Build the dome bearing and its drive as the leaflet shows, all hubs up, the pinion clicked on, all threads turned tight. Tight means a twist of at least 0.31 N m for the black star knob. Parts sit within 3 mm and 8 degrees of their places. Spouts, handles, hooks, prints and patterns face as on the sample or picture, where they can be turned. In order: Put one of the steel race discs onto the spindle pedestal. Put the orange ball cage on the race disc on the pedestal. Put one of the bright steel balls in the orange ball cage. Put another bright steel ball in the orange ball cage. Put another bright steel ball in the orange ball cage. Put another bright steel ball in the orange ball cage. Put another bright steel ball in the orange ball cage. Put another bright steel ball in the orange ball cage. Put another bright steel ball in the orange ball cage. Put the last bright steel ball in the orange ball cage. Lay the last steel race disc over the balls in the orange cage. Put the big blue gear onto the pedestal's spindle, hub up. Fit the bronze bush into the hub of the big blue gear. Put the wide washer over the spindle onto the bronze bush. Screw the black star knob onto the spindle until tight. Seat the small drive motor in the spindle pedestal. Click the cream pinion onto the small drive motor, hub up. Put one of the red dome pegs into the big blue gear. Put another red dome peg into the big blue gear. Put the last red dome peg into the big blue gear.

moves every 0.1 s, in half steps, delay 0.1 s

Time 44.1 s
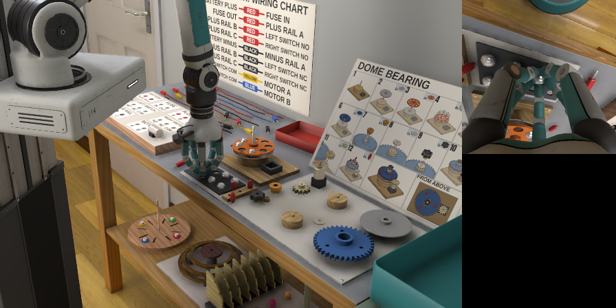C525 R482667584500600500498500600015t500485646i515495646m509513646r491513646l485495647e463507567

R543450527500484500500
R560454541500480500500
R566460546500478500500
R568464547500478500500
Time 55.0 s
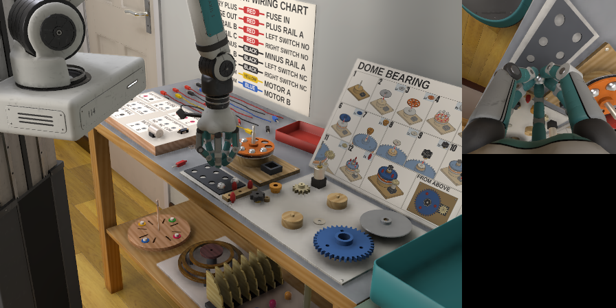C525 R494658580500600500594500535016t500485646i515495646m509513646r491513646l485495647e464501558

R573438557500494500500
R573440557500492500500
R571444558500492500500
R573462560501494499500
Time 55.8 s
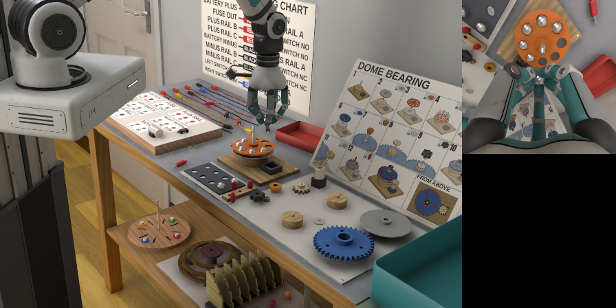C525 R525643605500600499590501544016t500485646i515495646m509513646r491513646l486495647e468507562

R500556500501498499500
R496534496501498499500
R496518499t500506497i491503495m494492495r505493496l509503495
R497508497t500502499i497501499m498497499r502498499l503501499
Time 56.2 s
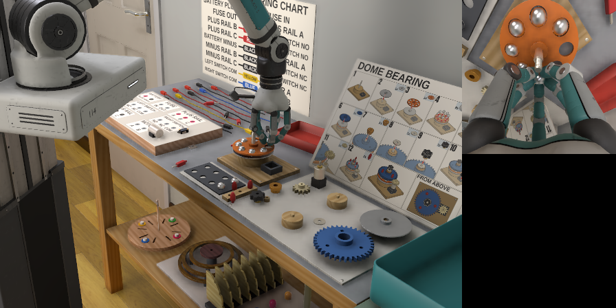C525 R526657606500600499589501546016t500485646i515495646m509513646r491513646l486495647e473517566

R499502499t500499500i501500500m500501500r500501500l499500500
R499500499
Rm500500499r500500499
Rt500499499i501500499m501500499r499500499l499500499
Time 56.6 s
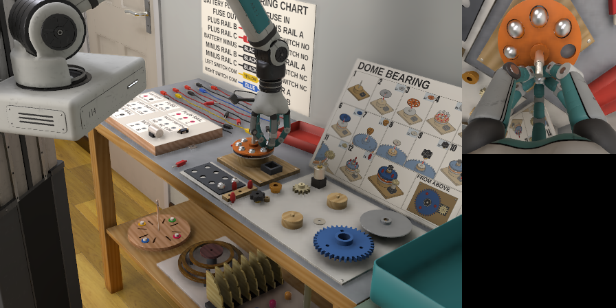C525 R526659606500600499589500546019t500483647i517495647m510515647r490514647l484495647e474518566

Rt500497500i503499500m502502500r498502500l497499500
Rt500497500i503499500m502502500r498502500l497499500
Ri502499500m501501500r499502500
R499494499
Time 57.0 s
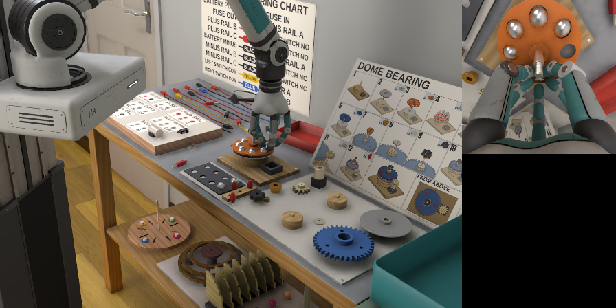C525 R526659606500600499589500546023t500481646i519494646m512516646r488516646l482494647e474518566

R499482499
R497468497t500499500r500500501
R496448499
R494430495500498500500
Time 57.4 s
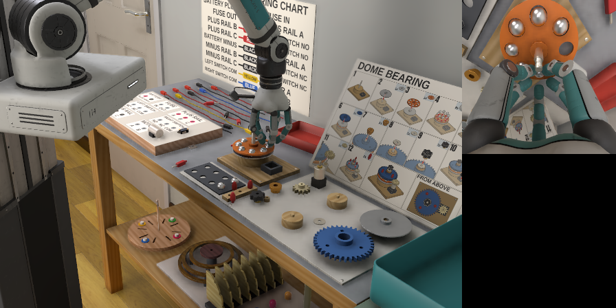C525 R526655606500600500589500546025t500480646i519494646m512516646r488517646l481494647e472515565

R483420483500492500500
R468424464500486500500
R451462440500484500500
R439506427500484500500
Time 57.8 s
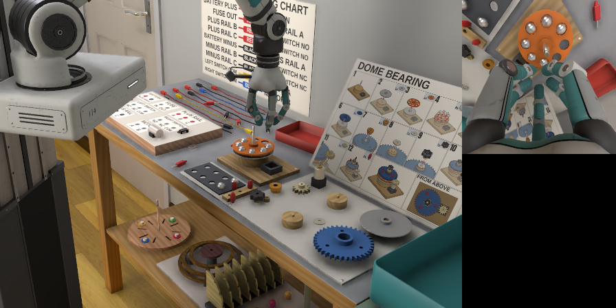C525 R523640602500600500586500551025t500479646i519494646m512516646r488517647l481494647e466503559

R435532423500486500500
R438540423499486501500
R438542423499484501500
R436544424500484500500
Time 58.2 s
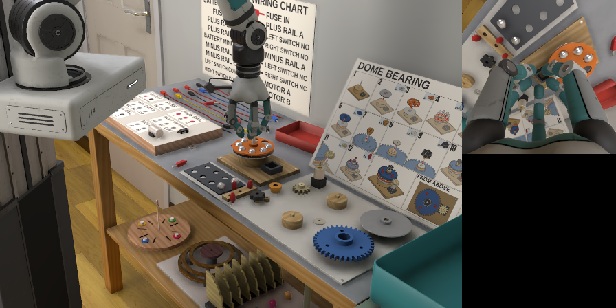C525 R509644586500600500579500561025t500479646i519494646m512516646r488517647l481494647e462497554

R439546427500484500500
R445548435500486500500
R461546454500488500500
R477540474500492500500
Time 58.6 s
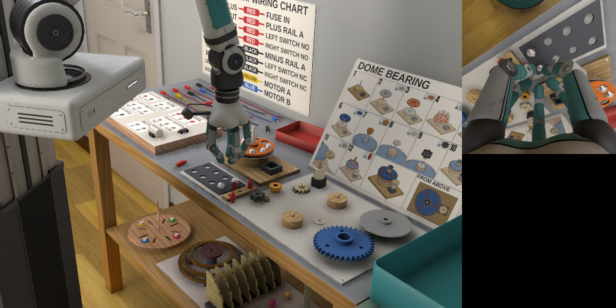C525 R497655570500600500572500570025t500479646i519494646m512516646r488517647l481494647e465497551

R491524489
hold
hold
hold
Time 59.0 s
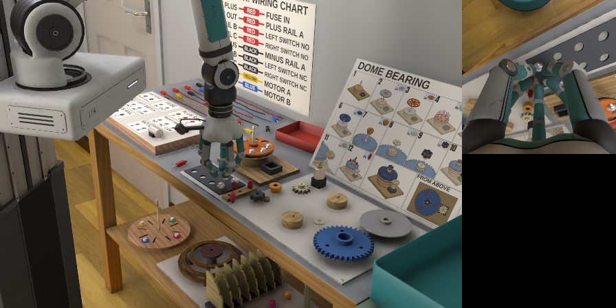C525 R494661567500600500569500572025t500479646i519494646m512516646r488517647l481494647e468501552

R499522499
R499544499
R499546499
R500534500t500501500i499500500m499499500r501498500l502500500
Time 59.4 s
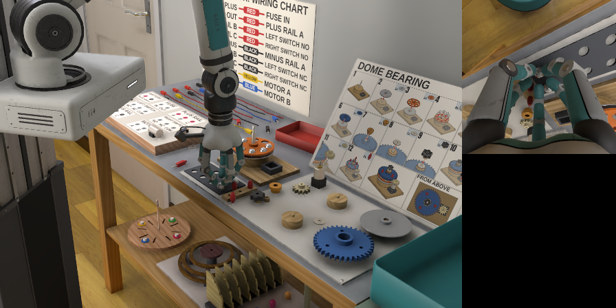C525 R494667567500600500569500572025t500479646i519494646m512516646r488517647l481494647e471505554

R496520499t500504500i496501500m497497500r503496500l505501500
Rt500504500m497497500r503495499
R497502497t500504500i496502500m497496500r503496500l505502500
R499502499t500505500i498501500m499498500r501500500l501500500
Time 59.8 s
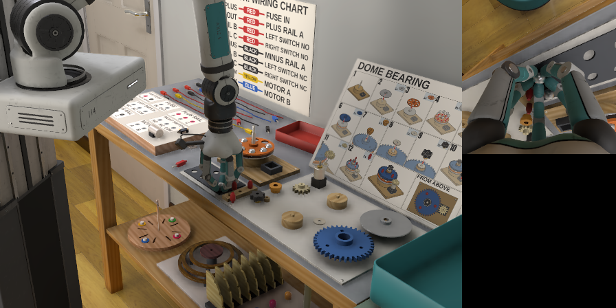C525 R494671567500600500569500572018t500483647i517494647m510514647r490513647l484495647e474509555

Rt500502499i496501498m498496498r503497498l504502498
Rt500505497i491503495m495493495r505492495l509503495
Rt500507494i487504492m492489492r508489492l513504492
Rt500508495i488504493m493490493r507490493l512504493
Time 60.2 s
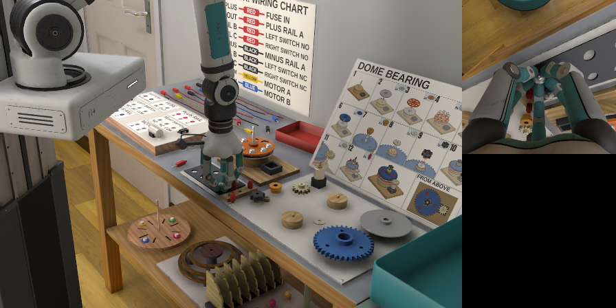C525 R494671567500600500569500572016t500484646i516495646m509513646r491512646l485495646e474509555

R497498500i489504494
R496486499l511504494
R497470500
R502450507
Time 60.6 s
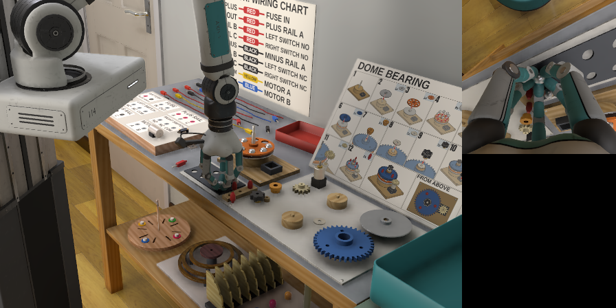C525 R494669567500600500569500572015t500484646i516495646m509513646r491512646l486495646e473508555

R508438518
R519436544
R531440571
R536446583
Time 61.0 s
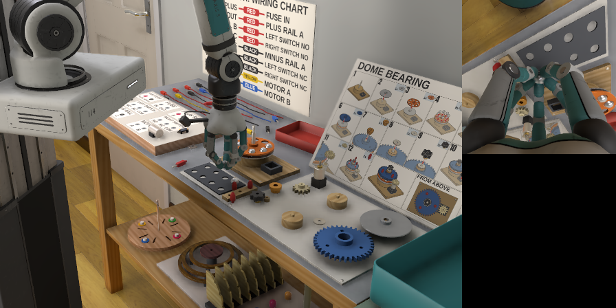C525 R497657575500600500569500572015t500484646i516495646m509513646r491512646l486495646e466500553

R537448584
R537450584
R537450584500502500500
R537452584
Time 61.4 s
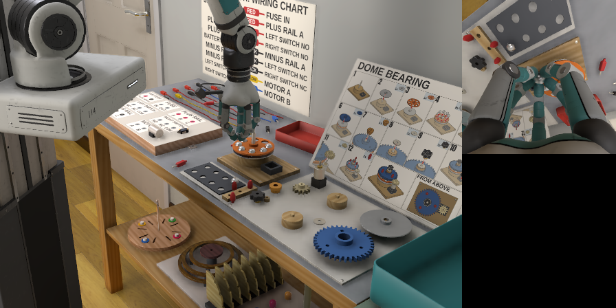C525 R506645594500600500569500572015t500484646i516495646m509513646r491512646l486495646e461498557

R537456584
R537480584
R534510579
R521552551
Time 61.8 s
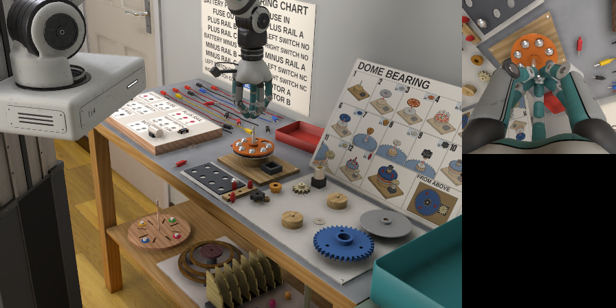C525 R515639613500600499570500572015t500484646i516495646m509513646r491512646l486495646e461502563

R510578522
R502574504
R499554499501502499500
R497532497
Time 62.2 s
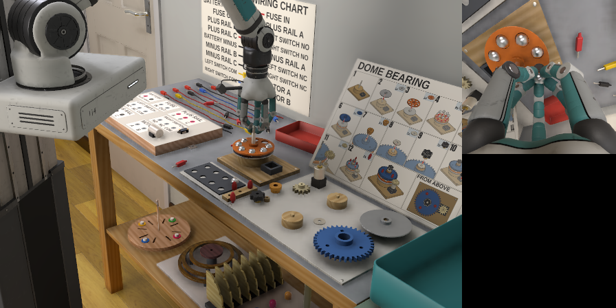C525 R517654618500600499570501571015t500484646i516495646m509513646r491512646l486495646e467514571

R499518499t500505498i491503496m495493496r505493496l508503496
R497508497t500502500i497501499m498498499r502498499l503501499
R497502497t500500499i500500499m500501500r500501500l499500500
Rt500500499i500500499
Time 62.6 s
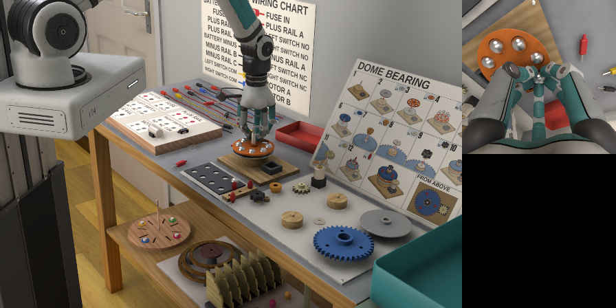C525 R517659618500600500570500571017t500483646i516494647m509513647r491513647l485495647e469518572

R499498499t500499499i501500499m500500499r500500499
Rt500499500i501500500m501500499r499500499l499500499
Rt500498500i501500500m501501500r499501500
Rt500499500m501501500r499501500l499499500
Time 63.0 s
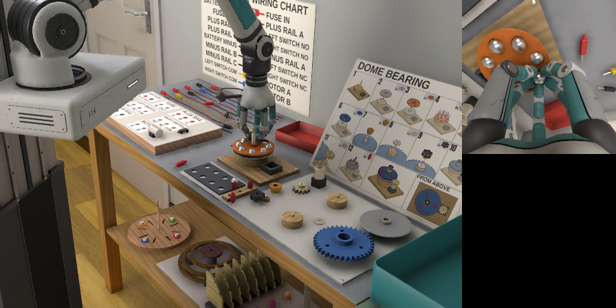C525 R517659618500600500570500571019t500482646i518494646m510514646r490513646l484495646e469518572

Ri501500500m501502500r499502500l497499500
R497496497r499502500
R499484499t500499501
R499468499i501499501m501501501l499500501
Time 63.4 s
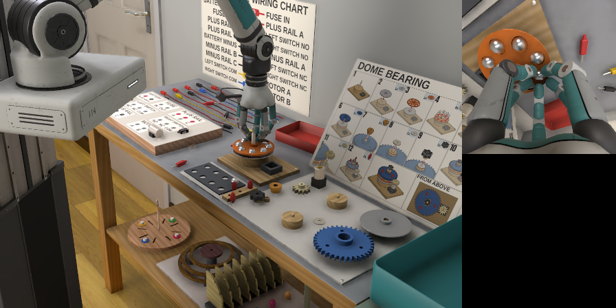C525 R517658618500600500570500571023t500481646i518494646m511516646r489515646l481494646e469518572

R499446499
R496430496r500501500
R492416485
R487414467
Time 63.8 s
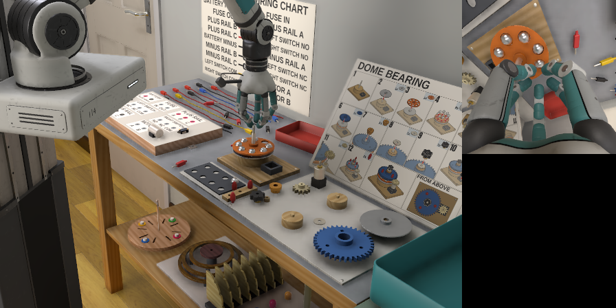C525 R517646617500600500570500571025t500480647i519493647m512517647r488516646l481494647e465511569

R478452437500498500500
R470498414
R468530407
R471544410
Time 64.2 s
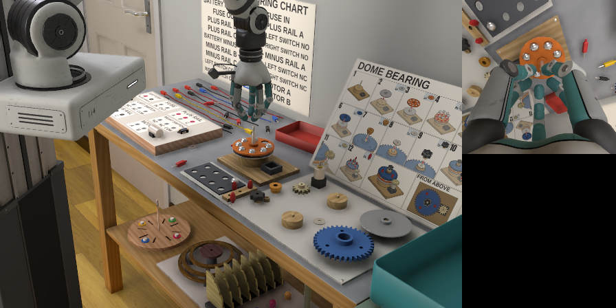C525 R512639603501600500570500572025t500480647i519493647m512517647r488517646l481494647e461499561

R470550411
R468550413500498500500
R470552417
R475554424
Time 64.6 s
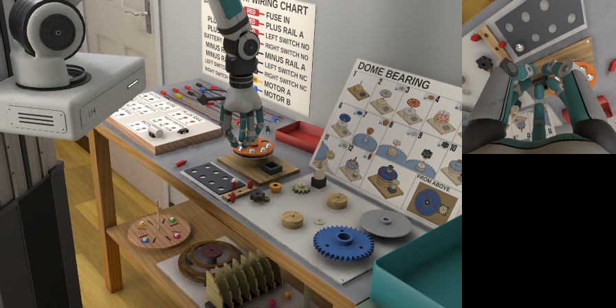C525 R506650583500600500569500572025t500480647i519493647m512517647r488517646l481494647e463498555

R481550446
R488540471
R494522489
hold
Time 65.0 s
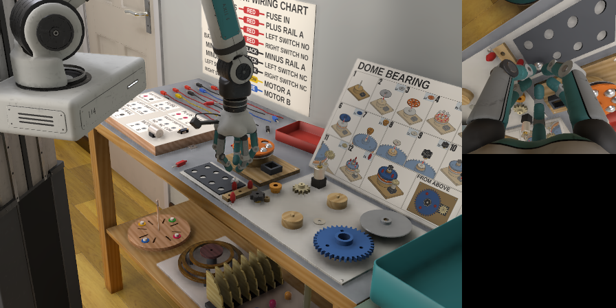C525 R503661574500600500569500572025t500480647i519493647m512517647r488517646l481494647e469503554

hold
hold
R499522499
R497546500
R497546500
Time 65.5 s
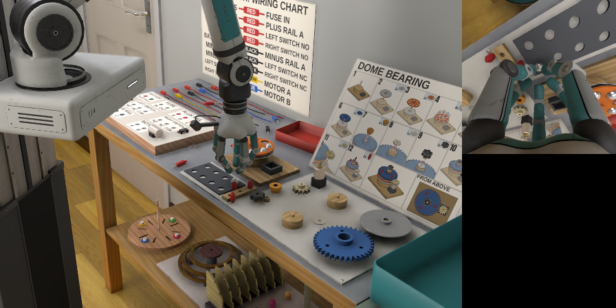C525 R503663574500600500569500572025t500480647i519493647m512517647r488517646l481494647e471505554

R499534499t500502500i498501500m499498500r500499501l502501500
R497520497500500500500t500505500i494502500m497495500r502497501l505502500
R499506499t500505500r503496500l505502500
R499502499t500505500i494502500m496495500r503495500l506502500
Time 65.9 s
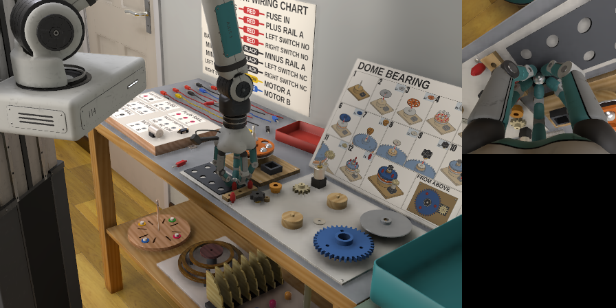C525 R502671574500600500569500572022t500482647i517494647m511515647r489516647l482494647e475511557

Rt500501499i498501499m499499499r501498499l502500499
Rt500504497i494503496m496495496r504495496l507502496
Rt500507495i489504493m493491493r506491493l511503493
Rt500509495i487505492m492489492r508489492l513504492
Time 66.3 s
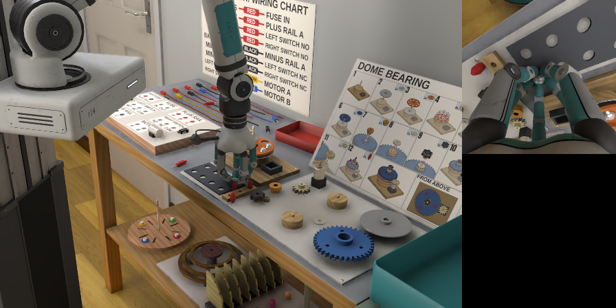C525 R503671574500600500569500572017t500484647i515495647m510514647r490514647l484495647e475511557

Ri487504493m492489493r507490494
R499498499t500508496
R499488499
R499472501500498500500
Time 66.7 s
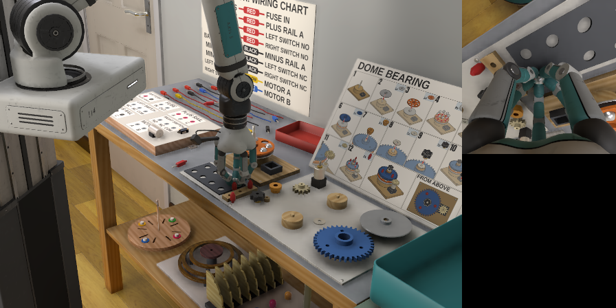C525 R503671574500600500569500572016t500485646i514495646m510513646r490513646l485495646e475511557

R503452511500492500500
R513438528500486500500
R525434550500482500500
R535434569500480500500
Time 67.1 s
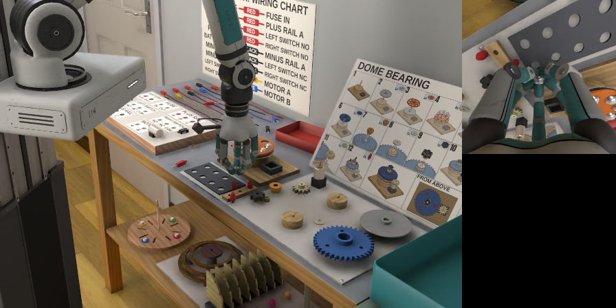C525 R504662577500600500565500576016t500485646i514495647m510513646r490513646l485495646e470505556

R538436574500478500500
R540436576500478500500
R540438579500478500500
R540442579500478500500
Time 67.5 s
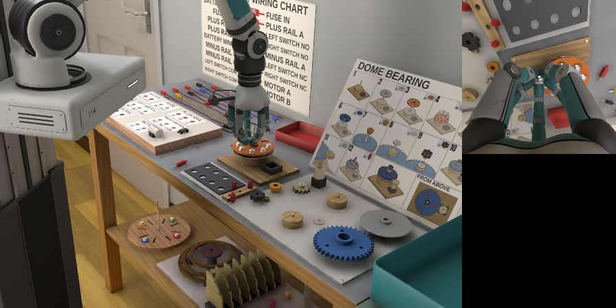C525 R513648593500600499552501586016t500485646i514495647m510513646r490513646l485495646e465502558

R541464580501478499500
R540492576501480499500
R526540552500482500500
R511576523501486501500
